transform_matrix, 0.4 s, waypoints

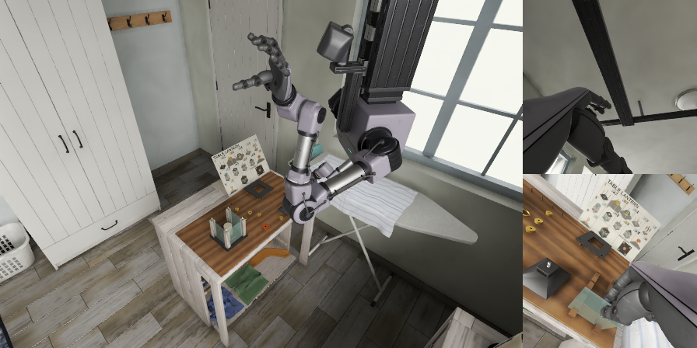R 108 -379 131, -1 1 -100, 65 -76 -1, 1, tips 15 37 125, 21 53 126, 5 53 126, -11 40 66, -27 37 59. L 512 331 1127, 86 44 25, 36 -18 -92, 96, tips 15 12 123, 26 -105 124, 5 -106 125, -16 -106 122, -40 -102 103. Base. Camera 548 992 1322, -9 -79 -61, -99 11 0
right matrix: 0.760 0.650 -0.005 0.108 0.650 -0.760 0.006 -0.379 0.000 -0.008 -1.000 0.131; gripper: 0.001; thumb: 0.015 0.037 0.125; index: 0.021 0.053 0.126; middle: 0.005 0.053 0.126; ring: -0.011 0.040 0.066; little: -0.027 0.037 0.059
left matrix: 0.360 0.361 0.860 0.512 -0.878 -0.180 0.443 0.331 0.315 -0.915 0.252 1.127; gripper: 0.096; thumb: 0.015 0.012 0.123; index: 0.026 -0.105 0.124; middle: 0.005 -0.106 0.125; ring: -0.016 -0.106 0.122; little: -0.040 -0.102 0.103
base: 0.000 0.000 0.000

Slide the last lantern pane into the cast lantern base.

right matrix: 0.760 0.650 -0.005 0.108 0.650 -0.760 0.005 -0.379 -0.001 -0.007 -1.000 0.184; gripper: 0.000; thumb: 0.020 0.073 0.106; index: 0.020 0.036 0.118; middle: 0.005 0.036 0.116; ring: -0.011 0.040 0.062; little: -0.027 0.037 0.056
